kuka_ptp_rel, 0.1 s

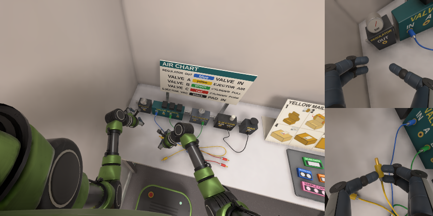R joints -32 3 84 36 -88 39, 435 93 77, 35 35 -87, 91 -36 22, 5, tips 0 -9 126, 12 13 132, -12 13 130. L joints 19 -7 97 33 -81 27, 536 298 115, 70 12 -70, -31 -84 -45, 40, tips 0 29 130, 12 -28 130, -12 -28 131. Torso joints 822. Base. Camera 101 18 964, 52 13 -84, 24 -97 0

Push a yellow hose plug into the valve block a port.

R: PTP_REL {A1 0.01, A2 0.46, A3 -1.16, A4 1.95, A5 4.45, A6 3.31}
R: GRIP(0.0)
L: GRIP(40.1)
